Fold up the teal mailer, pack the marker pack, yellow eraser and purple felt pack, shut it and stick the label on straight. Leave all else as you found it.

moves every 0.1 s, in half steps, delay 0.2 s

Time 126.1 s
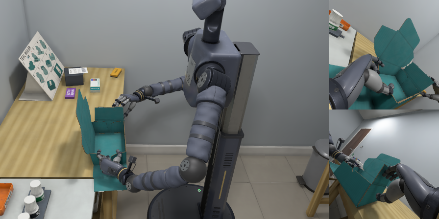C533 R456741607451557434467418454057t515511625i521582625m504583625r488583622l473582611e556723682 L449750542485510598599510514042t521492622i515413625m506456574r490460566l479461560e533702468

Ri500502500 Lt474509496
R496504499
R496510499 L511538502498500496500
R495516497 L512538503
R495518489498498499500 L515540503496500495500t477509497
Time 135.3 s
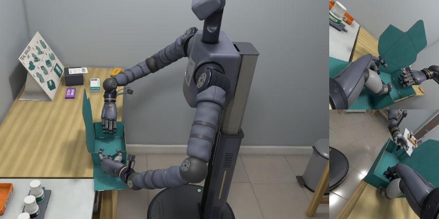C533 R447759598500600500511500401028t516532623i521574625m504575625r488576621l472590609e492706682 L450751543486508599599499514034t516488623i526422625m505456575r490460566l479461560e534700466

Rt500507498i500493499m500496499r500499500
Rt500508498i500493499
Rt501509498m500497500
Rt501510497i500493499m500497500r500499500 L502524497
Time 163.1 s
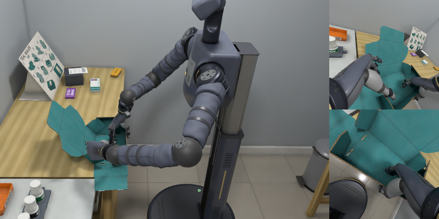C533 R463760584542591506410543488054t519535623i521606624m504603626r487606621l472604602e493718659 L442732534508550586599490497072t515513623i515394623m506456574r490460566l478461560e524673456

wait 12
L493510503508496498500t500494501i500513502
L489518509517490497500t500488502i500519502e512548511
L485528514525486495500t500489501e520574521
L482532517531484494500t500487500i500506500e523588530
L479534517535482495500t500498500i500502500e526596540
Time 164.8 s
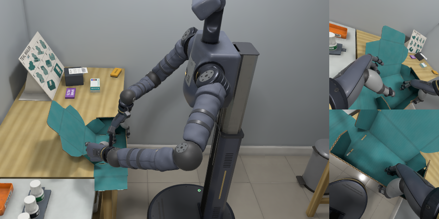C533 R463760584542591506410543488054t519535623i521606624m504603626r487606621l472604602e493718659 L440734536504543590599489501057t515504625i515409625m506456574r490460566l478461560e525677457

L479534520535480495500t500488501i500514500m500500498r500500498l500500498e529596546
L483534518529482496500t500498500i500501500m500501500r499500500l501500500e529586551
L487536513524486497500t500489500i500508500m500500499r500500499l501500499e527574550
L493536507514492497500t500500499i500493500m500500501r500500501l500500501e520556542
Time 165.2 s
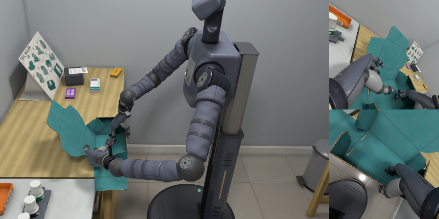C533 R463760584542591506410542488054t519535623i521606624m504603626r487606621l472604602e493718659 L436740540493519598598483510042t515494625i515419626m506456573r490460565l478461559e530697465

L501536506507496497500e518540531
L515526503l500500501e525526520
L528516505e535518509
L535508505e541512504
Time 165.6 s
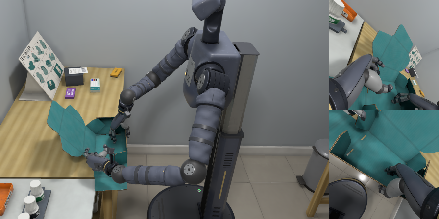C533 R463760584542591506410543488054t519535623i521606624m504603626r487606621l472604602e493718659 L436746541488510599597481514041t515492624i515415626m506456574r490460566l478461559e535709474

L539506507e542510502
L537508506i498501499e540510505
L533512505e538510509
L528514505i497500499e532510510
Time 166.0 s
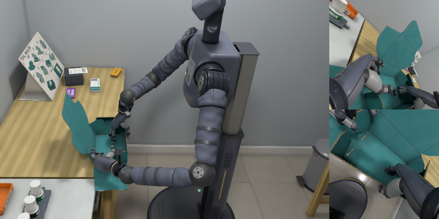C533 R463760584542591506410542488054t519535623i521606624m504603626r487606621l472604602e493718659 L444747543488510599597481514043t515492624i517413626m506456574r490460566l479461560e543712475

L524516504500500500500e528512512
L519520503499500509500i496499500e530524527
L515524503498500518500e529534543
L509528501498500525500i496498500e524540557
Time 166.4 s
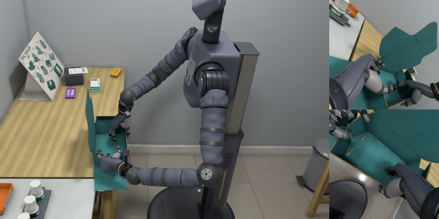C533 R463760584542591506410542488054t519535623i521606624m504603626r487606621l472604602e493718659 L450749543487510599598484514042t515493624i517415625m506456574r490460566l479461560e550715477

L504530501495500528500
L502526501495500518500t498500500
Lt494502500i496499499
Lt488503500
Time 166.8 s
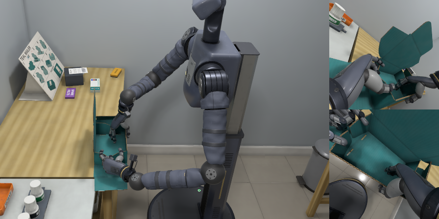C533 R463760584542591506410542488054t519536622i521606624m504603626r487606621l472604602e493718659 L452751544485510598599504514041t524491624i516413626m506456574r490460566l479461560e555722488

Lt486504500i495500500
Lt484504500
Lt483505499
Lt486502499i498500499
Lt491496500i500505500m500500499r500500499l500500499
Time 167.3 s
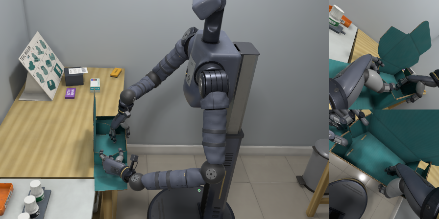C533 R463760584542591506410542488053t519536622i521606624m504603626r487606621l472604602e493718659 L452751544485510598599505514041t523491625i515412626m506456574r490460566l479461560e556723489

Lt493490499i501510500m500500497r500500497l501500497
Lt493491499i500513499
Rt497476503i500490502m500486500r500487501l500492504 L499518502500500500500t492498500i499507500m500500497r500500497
Rt496458502i500493501m500493499r500493500l501495503 L497518501t491502500i498501500m500500497r500500497l501500497
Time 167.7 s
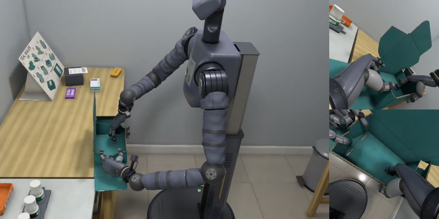C533 R463760584542591506410542488053t519536622i521606624m504603626r487606621l472604602e493718659 L452752543485510598599505514034t524486625i517416626m506456572r490460564l479461558e556723489

Rt497458501i500502499m500501500r500503500l500502499 L493518500499500502500t490504500i498497500m500500497
Rt498472498i500505499m500510500r500508499 Lt490504500i498496500m500500497r500499498l500499498
Rt499486497r500507500 Lm500500499l499499500
Ri501505499m500508500 Lt489503500i498495500m500500501r500499501l500499501
